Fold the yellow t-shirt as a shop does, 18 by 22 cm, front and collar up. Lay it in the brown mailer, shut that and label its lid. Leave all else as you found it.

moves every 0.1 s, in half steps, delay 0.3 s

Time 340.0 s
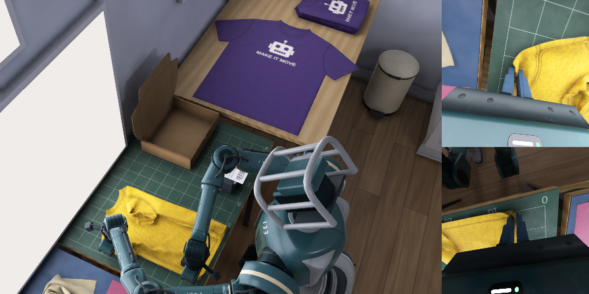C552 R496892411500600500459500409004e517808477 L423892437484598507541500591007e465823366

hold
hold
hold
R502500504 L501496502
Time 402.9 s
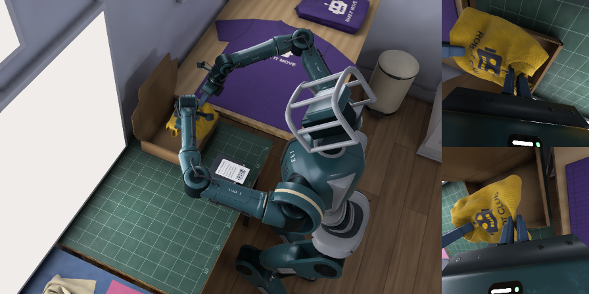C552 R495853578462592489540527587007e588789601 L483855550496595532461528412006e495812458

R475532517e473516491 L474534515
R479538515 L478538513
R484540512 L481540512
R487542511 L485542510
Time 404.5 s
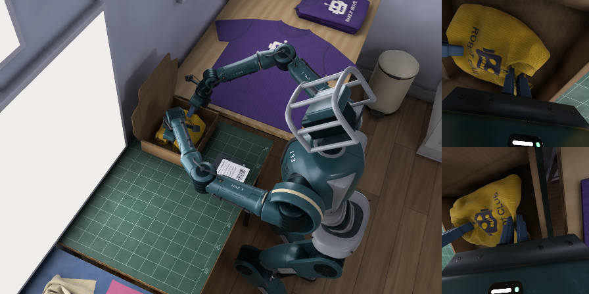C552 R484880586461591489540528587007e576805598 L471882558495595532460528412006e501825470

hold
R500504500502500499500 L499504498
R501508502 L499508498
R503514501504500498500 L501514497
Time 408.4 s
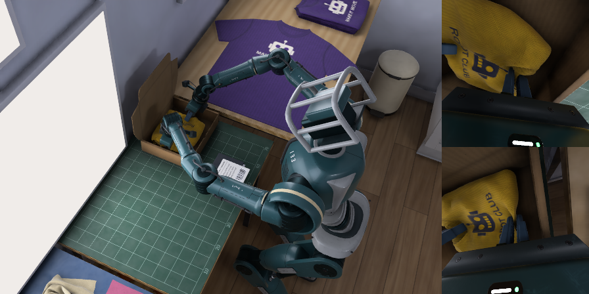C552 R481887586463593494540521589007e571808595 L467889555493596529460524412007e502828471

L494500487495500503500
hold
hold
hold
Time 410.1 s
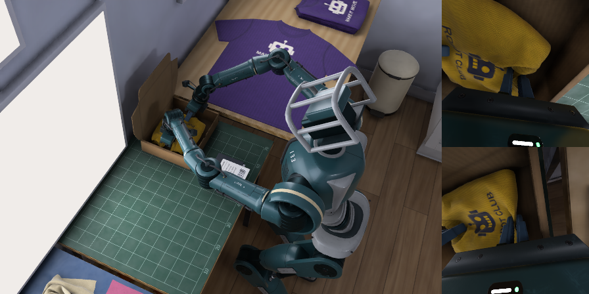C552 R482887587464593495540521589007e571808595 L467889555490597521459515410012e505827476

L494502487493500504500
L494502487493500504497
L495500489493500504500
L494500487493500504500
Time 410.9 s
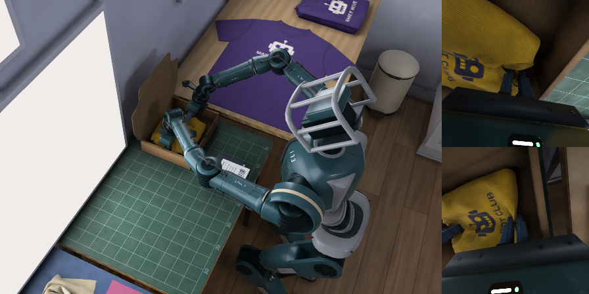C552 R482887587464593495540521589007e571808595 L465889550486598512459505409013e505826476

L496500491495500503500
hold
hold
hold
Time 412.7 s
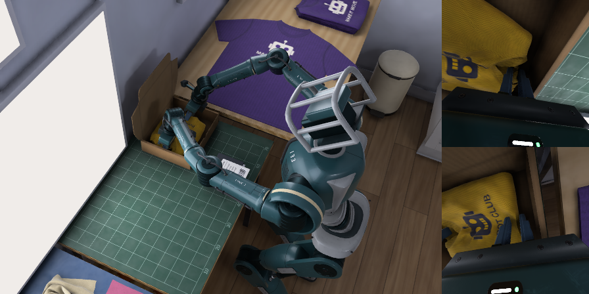C552 R482886588468595504541510590019e569806594 L464888547483598506459499409012e505825477

R502454499 L502454499502500508500
R511452499 L509452491504500512500
R523454497 L516452483505500511497
R530454501 L517454476504500509500
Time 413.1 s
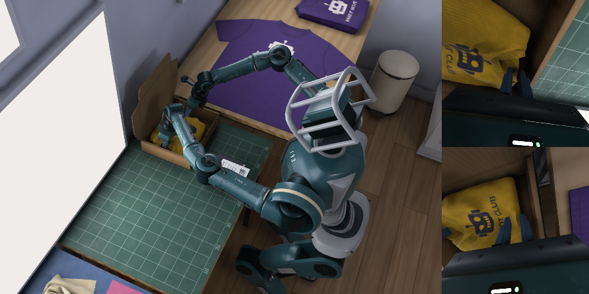C552 R482878588468595504541510591019e571802594 L464880547482598506459499409013e503820475

R530458507 L514458471504500509500
R529464513 L512464470504500507500
R526470512 L507470470503500505500e486474458
R519478511 L505478478502500504500e491478469
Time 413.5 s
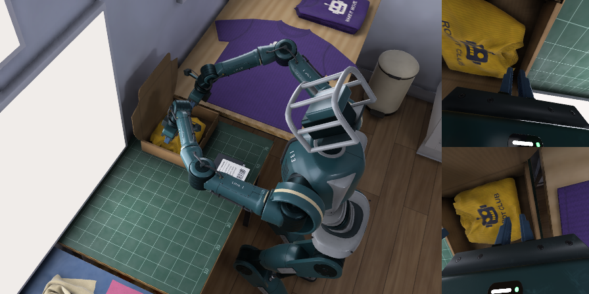C552 R486868588468595504541510591019e576796596 L466870544475596509459498409012e498815466

R513486509 L503486483e494492479
R507494505 L500494491500500500500e496498493
hold
L501502502
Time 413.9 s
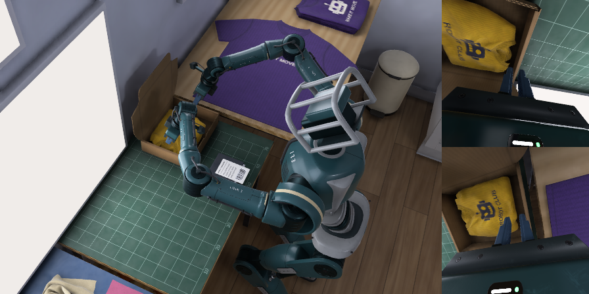C552 R492862590468595504541510591019e582793599 L468864538470595512459498409012e495810457

hold
hold
hold
R497494504499498503503 L496494500502504504505
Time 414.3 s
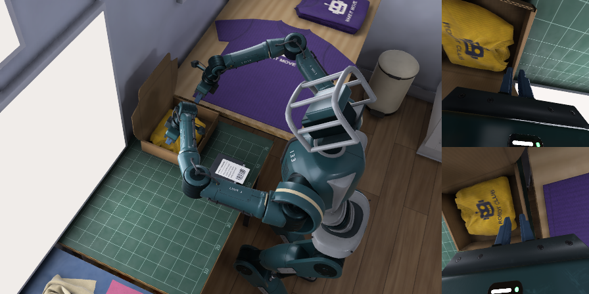C552 R493861591468595504541510591019e583792600 L468863537470595512459498409012e494810456

R493488508501494506510 L488488499505508506513
R487480515504488512500 L481480498509512509500
R485476519506486517509 L478474500510514511509
R482470522505484520500 L474468502512518514500
R481468525506482521509 L471466501514520515510
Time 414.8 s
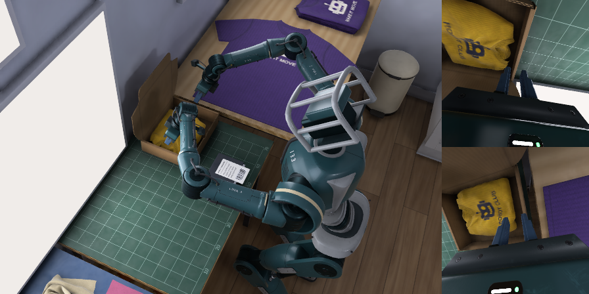C552 R492860592466594504539511591029e583792600 L467862537468594514456499410025e494809454

R480466528506480521500 L469466500515520517500
R479466526506480521509 L469464500515520517510
R479466526506480521500 L469464500515522517500
R480466523508480521509 L470464499514522515510
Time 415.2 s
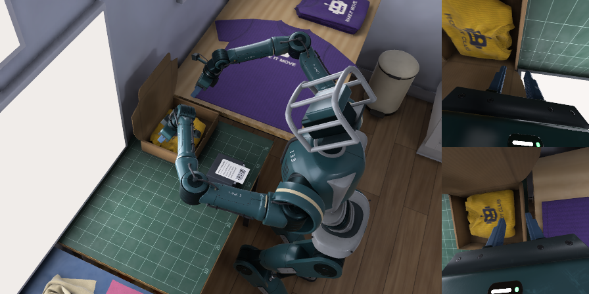C552 R488854596453588503527511596046e588793603 L462856537462589527446502416043e492808448

R481466525508480521500 L470464499514520515500
R479464526506482521508 L471464501514520515510
R479466526506482521500 L471464501515520517500
R480466523506480521508 L473464500515520517508
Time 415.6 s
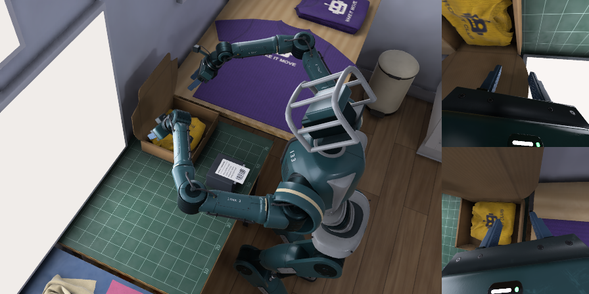C552 R484847602440580499511509599063e592795605 L456848537457580542433503426062e491808440

R484468521506482521500 L473468500512520516500
R486470521505484520503 L476472501511518513503
R488478517504488513500 L482478500509514509500
R492484511503492510500 L487484497508508507500
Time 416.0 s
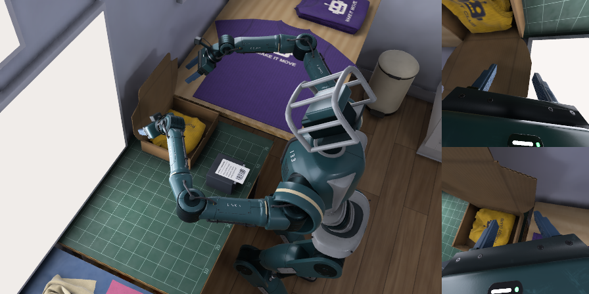C552 R480839607429570494496505600079e594799607 L450840537456569557423502437079e491809433

R496492504 L493492499504504504500
R499498503501498502500 L498496501
hold
R500500500
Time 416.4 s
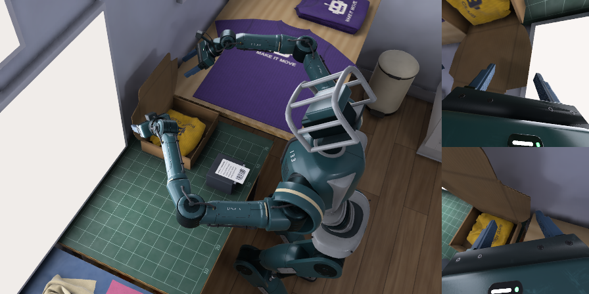C552 R478834610422562489486500599082e595802608 L446836537457562566416500445082e491810429

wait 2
R499500498
hold
R499500498
hold
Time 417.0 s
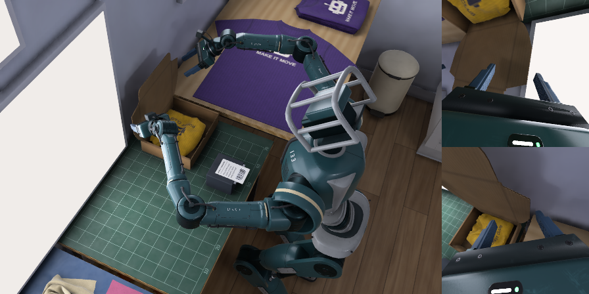C552 R478834611422562489485500599082e595803608 L445835537457561566416500446082e491810429

hold
R493506499 L496506506
R486512498 L493512513
R476520496 L487520520
R470524495 L484524526
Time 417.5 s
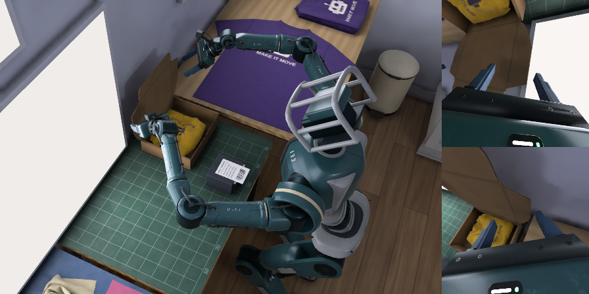C552 R477834610422562489485500599082e595802608 L445835537457561566416500446082e491810429

R466526495 L481528529
R463528494 L479530530
R466526495 L480526528
R471524496 L483524524
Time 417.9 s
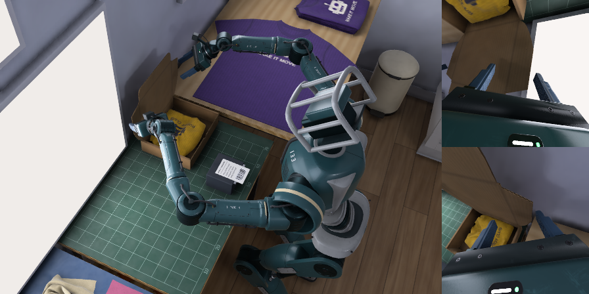C552 R473837610422562489485500599082e591804606 L443839541457561566416500446082e491812434

R477518498 L487520520
R481514498 L490514516
R487508497 L494508510
R493506499 L496504504
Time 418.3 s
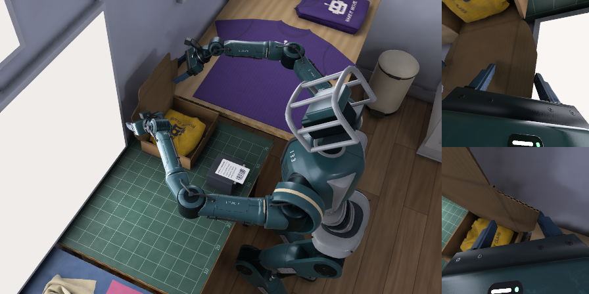C552 R466843609422562488485500599082e583807603 L439844547457561566416500446082e491815441

L499502503
hold
hold
hold
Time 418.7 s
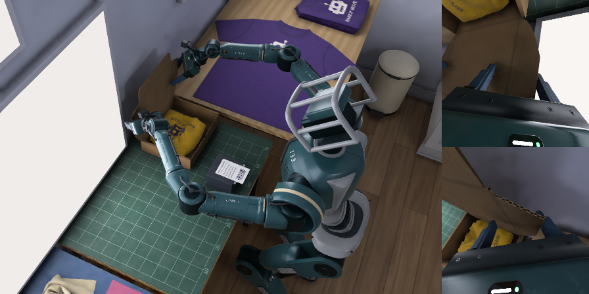C552 R463845608422561488485500599082e580809602 L437847550457561566416500446082e492816444

R502500499500508500500 L502500499500492500500
R504500498500514500497 L504500498500486500497e499486503
R504498498500518500500 L505500497500482500500
R504498500500518500500 L504500498500482500500
R506500499500516500500e505468497 L504500498499484498500
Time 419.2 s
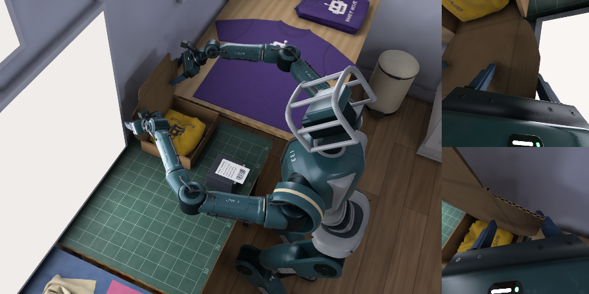C552 R463845608422562490487500599082e580809602 L437847550456561566417500444082e492816444

R506500499501514497500 L503498496499486498500
R505500497500514496500 L504498496497486499500
R505498497500514496494 L505498497497486499494
R507500496500518496500 L508500498496482497500
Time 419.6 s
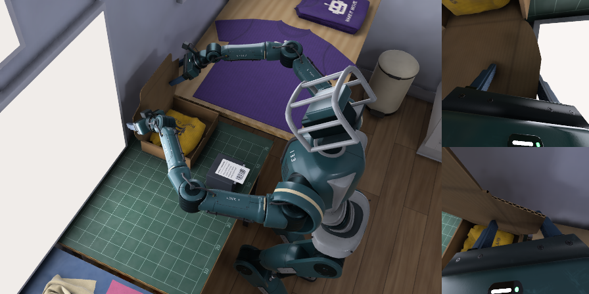C552 R464845608421562500500500600080e582803602 L438847549448562559425500434079e492814445

R508498494500520496491 L511500499497480495493
R507498492500522496500 L513498498497480495500
R507498487499520494490e494486492 L516498501497482495490
R507498487499516494500 L516500501496484496500
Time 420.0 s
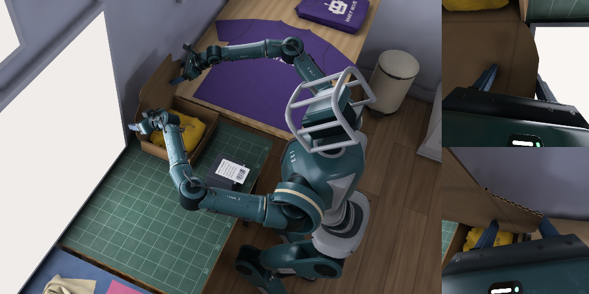C552 R465845608424564509511500599075e581797600 L439847548443563552433500426074e492813447

R505498487497512495500 L520500508497488495500
R501498488
L507498505499498498500
hold
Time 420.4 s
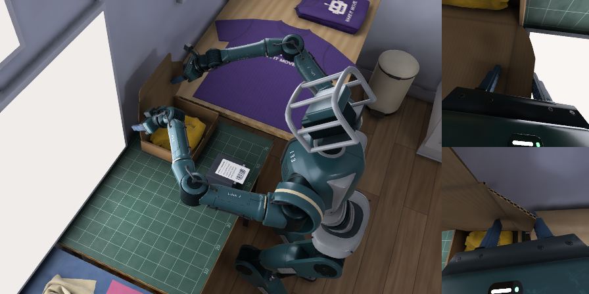C552 R468845608428567519526500597061e581793599 L441847546438567541444500417061e493811450

hold
R502498490501504497489 L509500504499498498489
R505498488500508496479 L513500505498492496479
R505498487497512495500 L515498504497490495500
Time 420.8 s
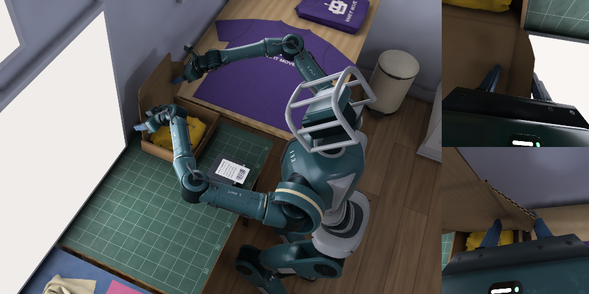C552 R468845607430568521529500596060e580792598 L442847546438568538448500415060e493810452

R503498487497512495483 L513498505497488495478
R503498487499512494500e489498492 L512498505497488495500
R503498487499512494487e489500492 L513498507497488495485
R501498488497512495500e488496488 L510498506497488495500
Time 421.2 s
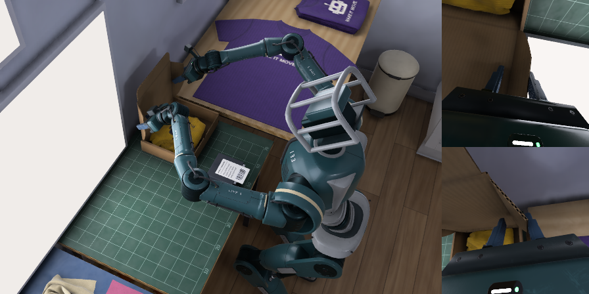C552 R470845607433570524535500594040e580791597 L443847546437570534452500412042e494810454

R499496489497512495492 L508500507497490495492e510488524
R497498490497510495500 L506500508499490494500
R496500488497510495500 L507500510499490494500
R495500489498508496500 L507500510498492496500
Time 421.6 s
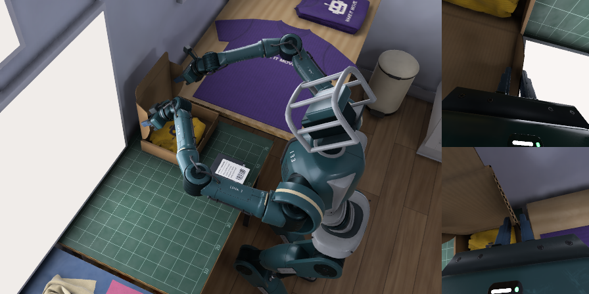C552 R470845605438573529543500590019e578790595 L445847547437573527460500408019e495809458

R496500491499506498500 L505500511498494496500
R496500491499504498500 L504500509498496496500
R496500491498504496500 L504500509499496498500
R496498493
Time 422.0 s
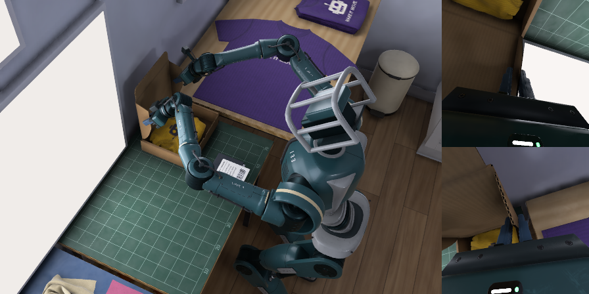C552 R470845603443576532550500587014e574789593 L446847548438575522467500405014e497808463

hold
hold
L502500499499502498495
L501500497499504498500
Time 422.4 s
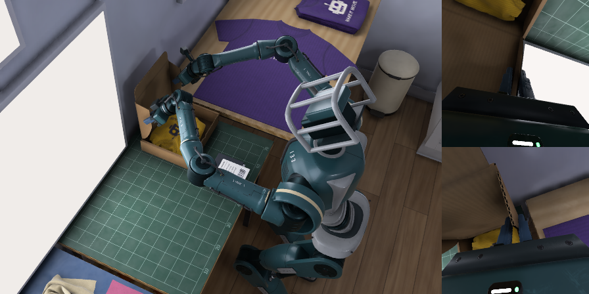C552 R469845602445577534552500585014e573789591 L446847549438576519471500404014e498807466

L500500496500506500497
L498500496500506500500
L498500496500504500497
hold
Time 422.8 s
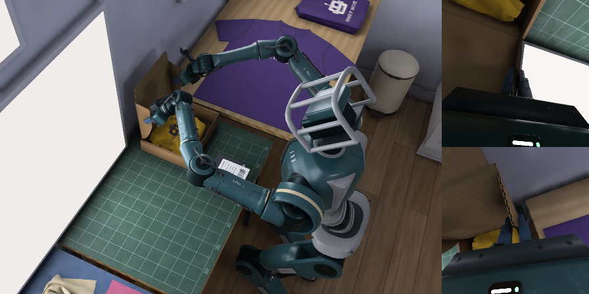C552 R469845602445577533552500585014e573789591 L446847549439577520469500405005e498807465

hold
R499500498 L503500501500500500504
hold
hold
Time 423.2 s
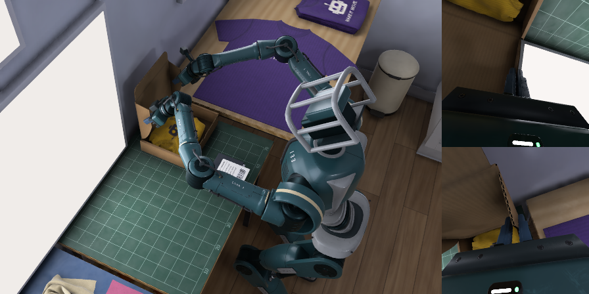C552 R469845602445577533552500585014e573789591 L446847548439576521467500406002e497808463

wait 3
R503500496502500504500 L504500500501500502500
R506500495503500505500 L506500499503500505500
R512502496504500509500 L512502496505500511500
R515504495507500514500e522500518 L515504495507500514500
R518506491509500518500e529510526 L519506493508500516500
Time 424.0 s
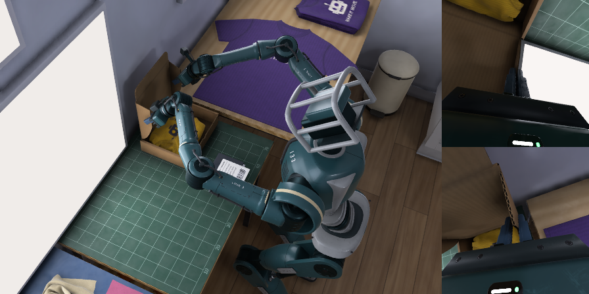C552 R469845601444576534552500585014e573789591 L446847548438576522467500406002e497808463

R521508488508500521500e530520530 L521506492507502519500
R523510488509500522500e531528531 L522510491509500522500
R523512488511500521500 L522512491510500524500
R522514487509500518500 L522512491510500524500
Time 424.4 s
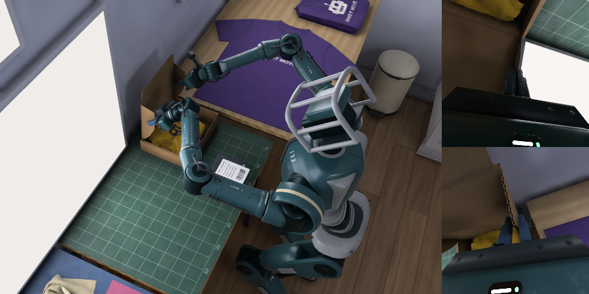C552 R473846600436567538552501585014e577789595 L450848546430567525467501406002e495808458

R522516487506498513500 L524514490510500524500
R525520488 L522514491510500524500
R524522490501500502500 L522516491510500524500
R523526488 L521518492510500524500
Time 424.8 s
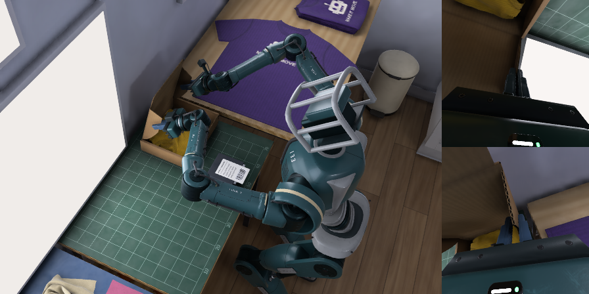C552 R477848598428555542552503585014e583794600 L454850544420552530467503406002e494810454

R521526489 L521520492510502524500
R520526490 L521518494510502524500
R518524491 L520520495511500521500
R516524492 L516520496509500518500
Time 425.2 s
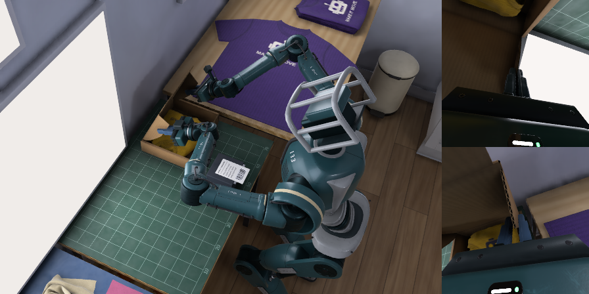C552 R482853596426553542552504586014e586797603 L458853542412535533466504406003e493815452

R513520496e501506502 L514518497506500517500
R509518496e497502499 L513516498504502513500
R507512496 L509512500504502507500
R504506498 L507508501502502504500
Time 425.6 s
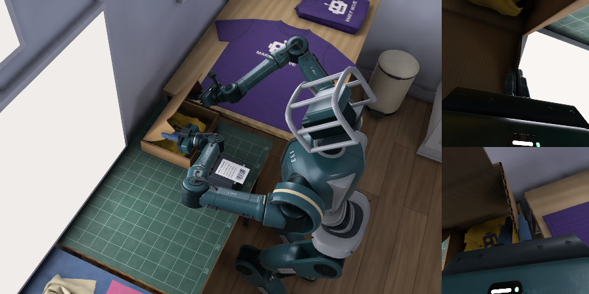C552 R486858594426553542552504586014e587800604 L462857540408518535465506406002e494820453

hold
L503504501
hold
R499500498 L501504502499500498490
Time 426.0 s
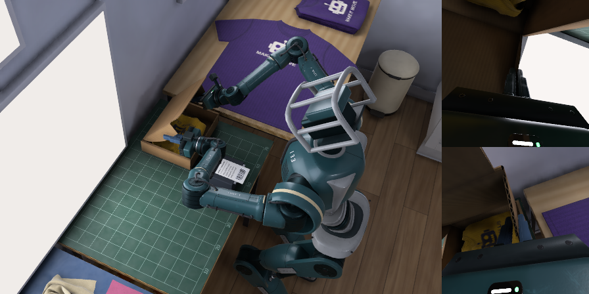C552 R488860593426553542552504586014e588800604 L463858540407511536465506407002e494823454

R497500495
R495500489
R494500487
R495500489
R496502491
R497502495500498500512
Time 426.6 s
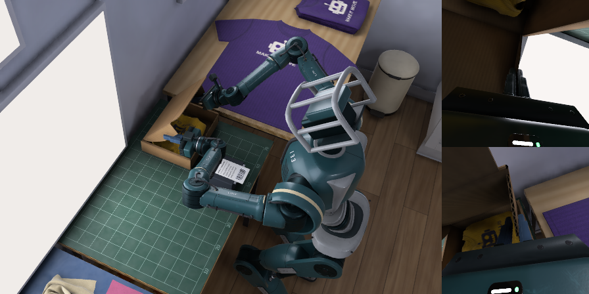C552 R487860593427553542552504586014e587800604 L463858540407511536465506407002e494823454

R500500500
R503500505500500500522
R506498508
R511496508500500500506
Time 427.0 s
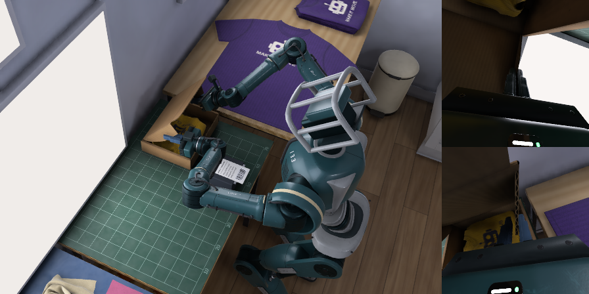C552 R486860591427553542552504585016e586801603 L463858540407511535465506407002e494823454

R513492505
R517490498
R524484490
R532478484e521484505
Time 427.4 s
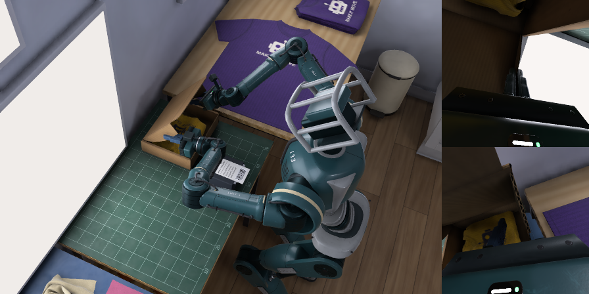C552 R488860593427553542552504585040e587801604 L463858540407511536465506407002e494823454

R535472480e522480505
R534474479e522482505
R528480484
R521486488
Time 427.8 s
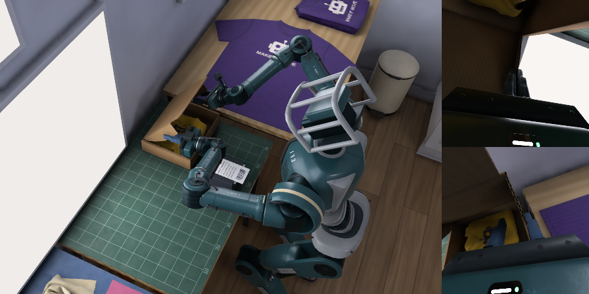C552 R493857591426553542552504586040e592799606 L463858540407511536464506407002e494823454

R510492493
R504498498
hold
hold
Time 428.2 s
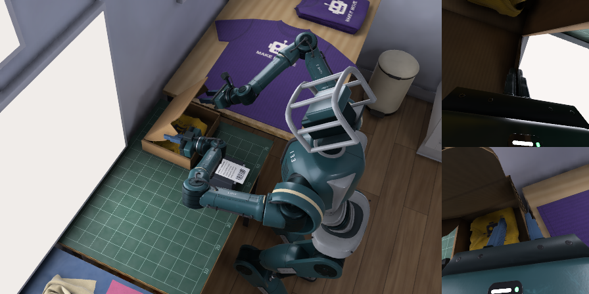C552 R499852587426553542552503586040e595796606 L463858541408511537464506407002e494823454

hold
hold
R498502501
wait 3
R511490508498500501493
R517482516
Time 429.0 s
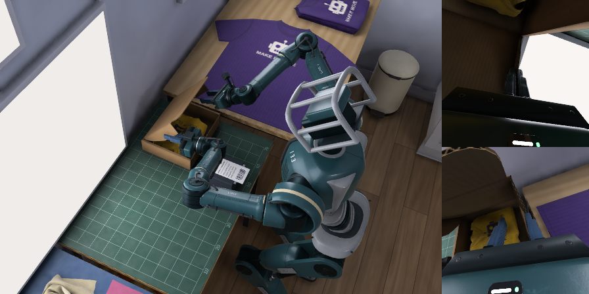C552 R499852587427553542552503586040e595796606 L463858541408512537464506407002e494823454

R503490519500500500500
R480504519
R466512517
R464512513e473500491
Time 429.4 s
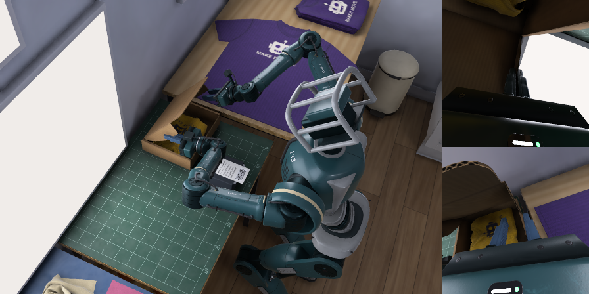C552 R501850589426553542552504586033e599796608 L463858541408512537464506407002e494823454

R471508501
R479502490
R484500481
R485500483
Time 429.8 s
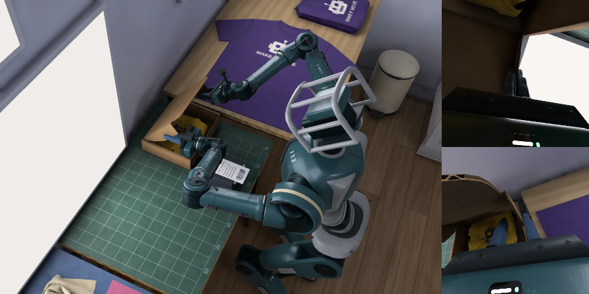C552 R495852593427553542552504585033e596797607 L463858541408511537464506407002e494823454

R488500488
R492500493
R497504495 L501506497
R503508496501500502500 L504510498
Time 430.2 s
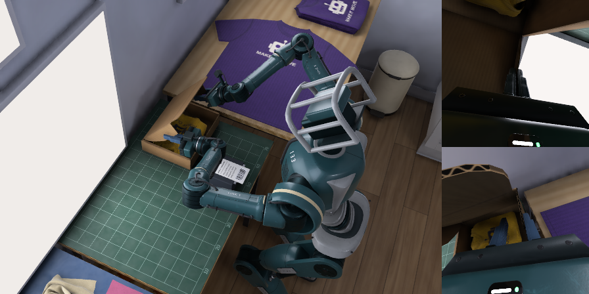C552 R492852590427553542552504585033e591796605 L463858540408512536464506407002e494823454

R506512495502500504500 L507514496
R509514496 L507518496
R509514496502500504500 L507520496
R509514496502500504500 L507520496
